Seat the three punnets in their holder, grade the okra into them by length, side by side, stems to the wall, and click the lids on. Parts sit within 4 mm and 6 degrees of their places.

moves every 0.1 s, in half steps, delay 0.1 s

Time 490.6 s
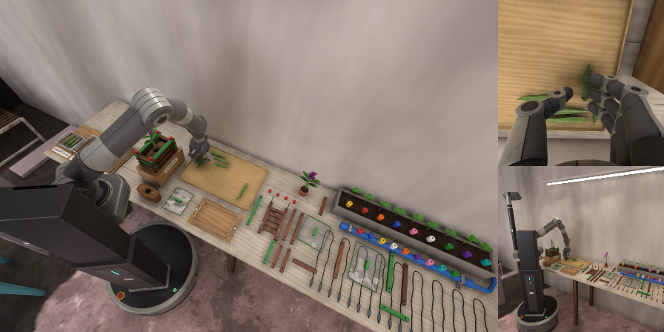C554 R449771453500600500411500545029t500473676i530524679m500525678r470525678e432625393

R514508492
R526502486
R534502482
R530500484
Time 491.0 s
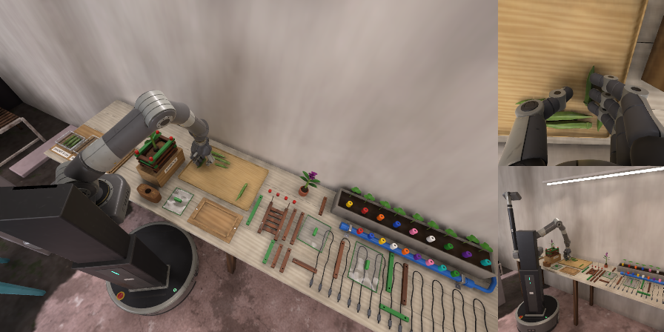C554 R452774451500600500410500544029t500473676i530524679m500525678r470525678e434627393

R510496494
R490494506
R482498510
R482508510
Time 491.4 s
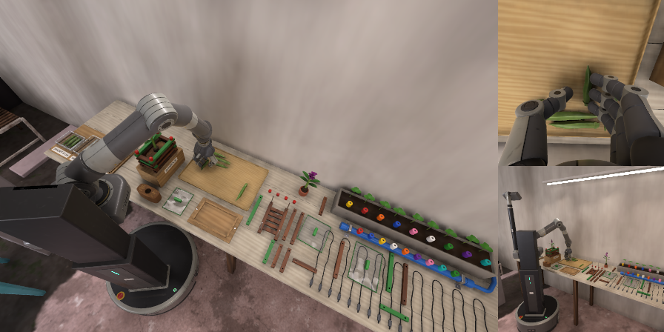C554 R455773450500600500410500545029t500473676i530524679m500525678r470525678e435627391

R488516506
R496520502
R500512500
hold
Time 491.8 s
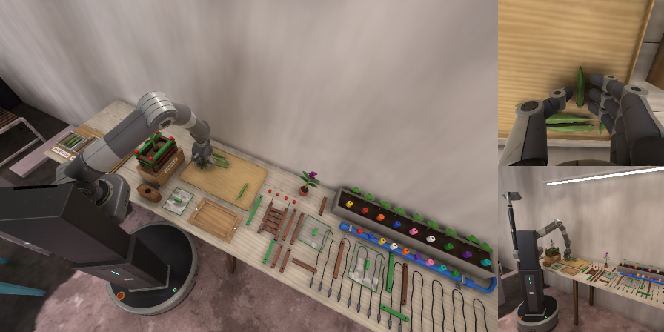C554 R453776451500600500410500545029t500473676i530524679m500525678r470525678e435629394

hold
Rt500505500i500494500m500495500r500495500
Rt500506500r500494500
Rt500506500i500493500m500495500
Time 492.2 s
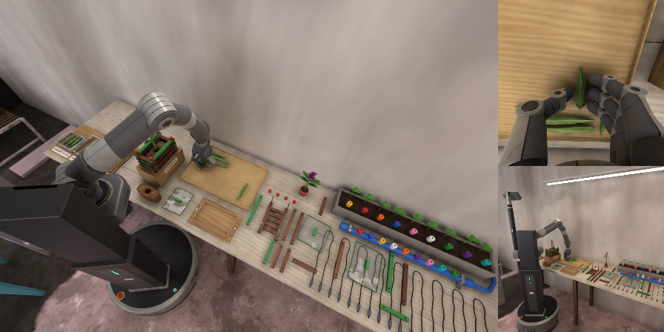C554 R453777451500600500410500545025t500475676i530522679m500523678r470523678e435629394

Rt500506500i500493500m500495500r500494500
Rt500506500i500493500m500495500r500494500
Rt500506500i500493500m500495500r500494500
Rt500506499i500493499m500494499r500494499
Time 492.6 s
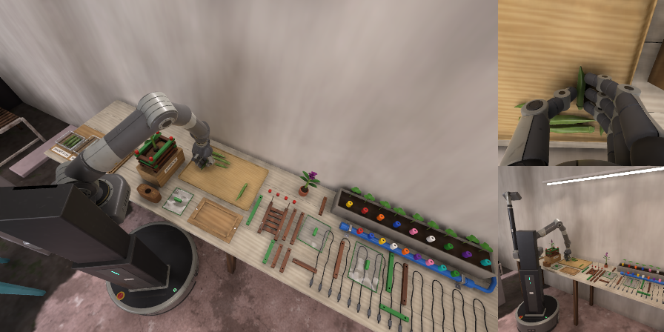C554 R453777451500600500410500545012t500482676i530513679m500517678r470516679e435629394

Rt500501499i500498499m500494500r500499499
Rt500503499i500497499m500499500r500498500
Rt500506498i500496498m500499499r500497499
Rt500509496i500495498m500498498r500496498
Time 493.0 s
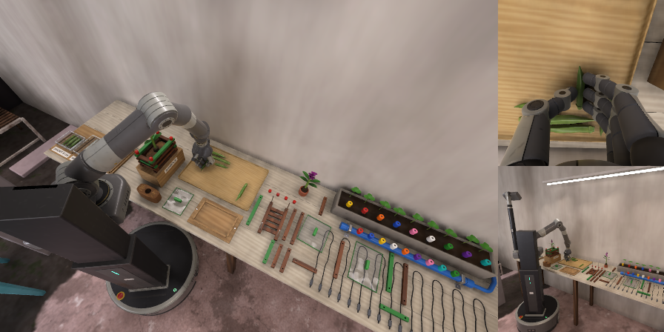C554 R453776451500600500410500545009t500482677i530511679m500514679r470514679e435629394

Rt500509497
Rt500507498i500496499m500498499r500497499
Rr500496499
hold
hold
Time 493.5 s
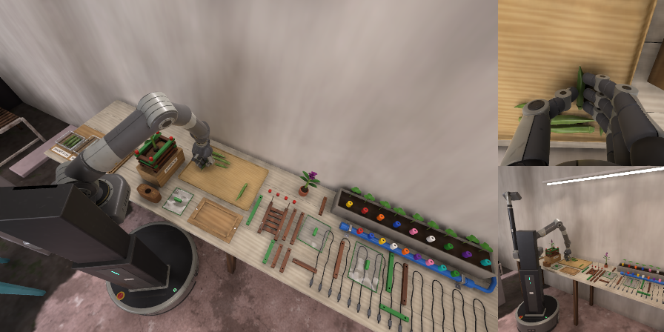C554 R453777451500600500410500545008t500483676i530511679m500514678r470515678e435629394

R500482500
R500458502
R496428510
R488410524
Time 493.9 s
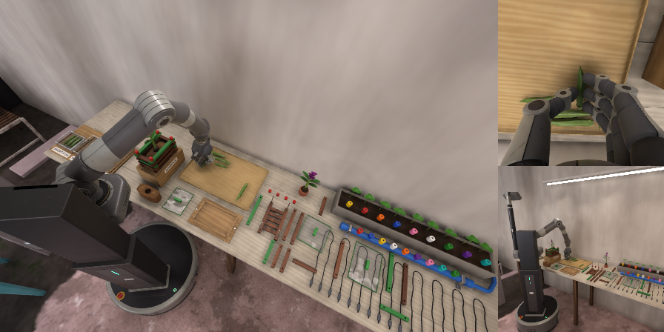C554 R452768452500600500410500544008t500483677i530511679m500514678r470514678e432623392

R474418558498500498500e470466506
R458434590e468484536
R440446602498500498500e460492552
R426452598498500496500e454492556
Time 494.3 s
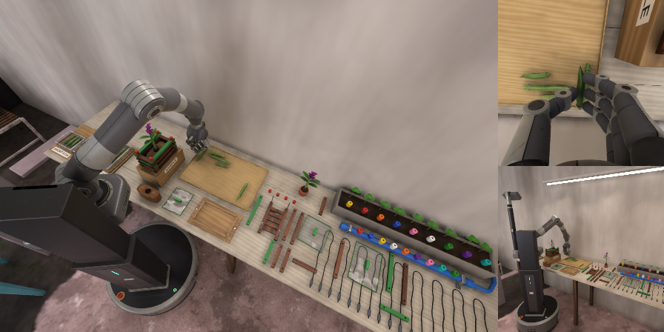C554 R445753466501600500410501545008t500483677i530511679m500514678r470514678e427618394

R412458588498498496500
R402464578498498496500
R394474566498500496500
R386478556498500496500
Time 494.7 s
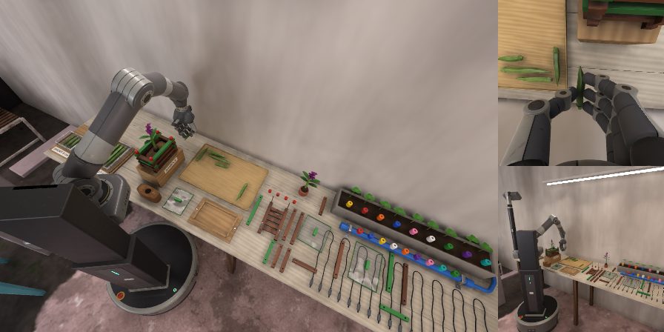C554 R425744485504600498410505544008t500483677i530511679m500514678r470514678e415616406

R378484546498498496500
R374490536498498496500
R372496526498500494500e444498536
R372500520498500494500
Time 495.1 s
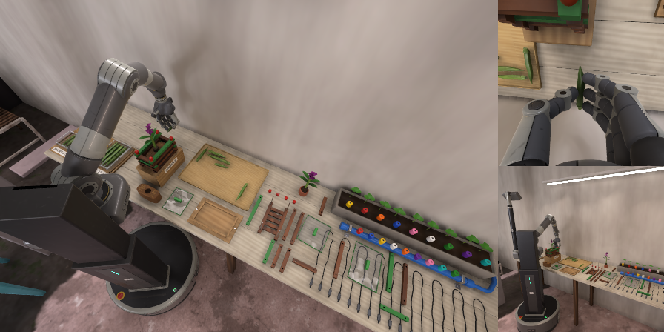C554 R398741494508600496410509543008t500483677i530511679m500514678r470514678e402615416

R372506512498498496500
R370508506498498496500
R370510502498500496500
R370512498498500496500
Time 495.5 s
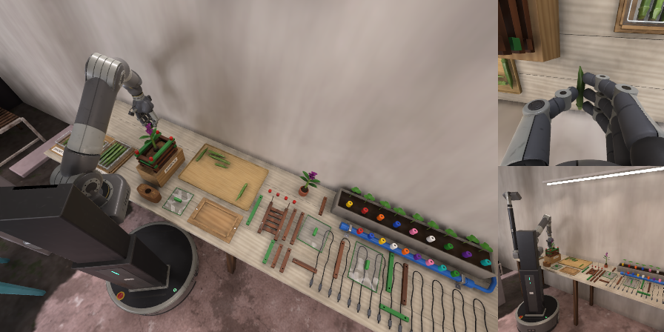C554 R366743496513599494411514543008t500483677i530511679m500514678r470514678e384616425

R370514494498498496500
R372516490498498496500e436520530
R372518488498500496500e436526530
R374520486498500496500
